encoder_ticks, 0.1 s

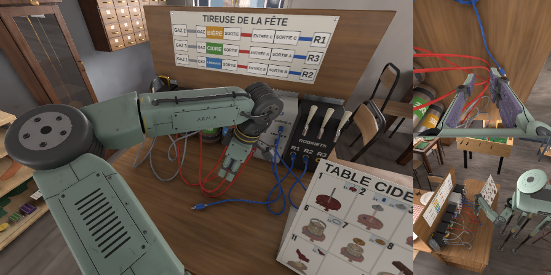R joints -76 112 78 124 -107 -97 -137, 598 108 142, 1 22 -98, -100 4 0, 30. Torso joints 602. Base. Camera 235 33 563, 72 30 -63, 38 -92 0
1188,3328,2931,3458,831,950,484,30,602,0,0,2048

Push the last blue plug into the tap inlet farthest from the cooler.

1111,3319,2969,3507,828,969,299,30,601,0,0,2048
